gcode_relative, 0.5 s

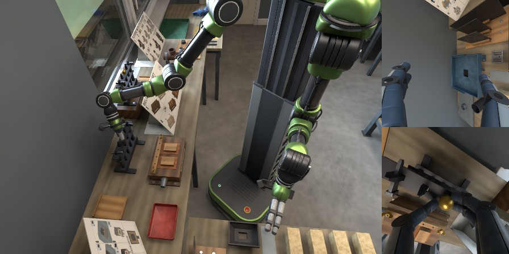R 594 -461 196, -2 -7 -100, -27 -96 7, 24, tips 0 -22 144, 12 20 146, -12 21 147. L 469 358 335, 78 28 -56, -50 -27 -83, 126, tips 0 75 145, 12 -74 147, -12 -74 147. Base. Camera 826 420 1214, -40 -50 -77, -73 68 -6

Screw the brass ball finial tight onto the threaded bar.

T1 G91 G1 X-2.4 Y-1.1 Z-0.9 A0.0 B0.2 C61.1 S22.8
T1 M100 (thumb) 0.0 1.4 0.1
